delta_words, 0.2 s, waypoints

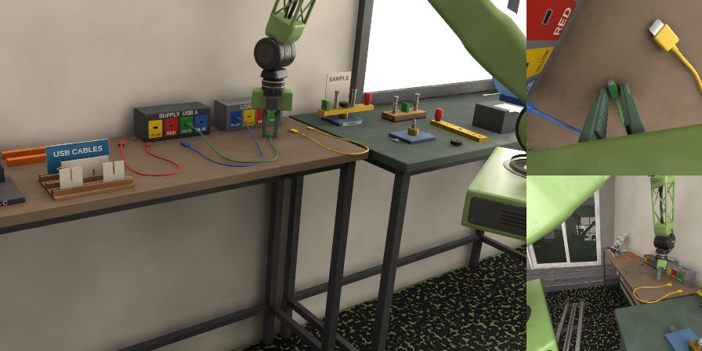R 45 493 1627, 0 100 0, 100 0 2, 21. Base. Camera 490, 2 35 94, 100 -5 0

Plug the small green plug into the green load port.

R down 2 tipaway 0 close 21
